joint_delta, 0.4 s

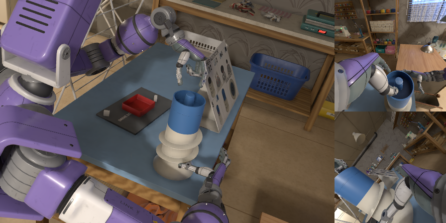R joints 94 39 -96 79 -142 -30 -61, 585 7 132, -16 99 -2, 99 16 6, 96, tips 15 -36 107, 21 130 107, 4 130 108, -13 131 104. L joints 100 40 -33 92 82 -88 35, 571 140 327, -14 -48 -87, -96 28 0, 33, tips 15 -14 124, 15 -80 125, 6 -44 74, -10 -40 66. Torso joints 398. Base. Camera 37 -702 807, 42 75 -52, 91 -39 17

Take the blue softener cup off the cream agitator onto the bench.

R506422463402488426506500t500500500m500500500r500501500 L500500500500501500500501t500500500i501500499m500501501r500500500 B500500500
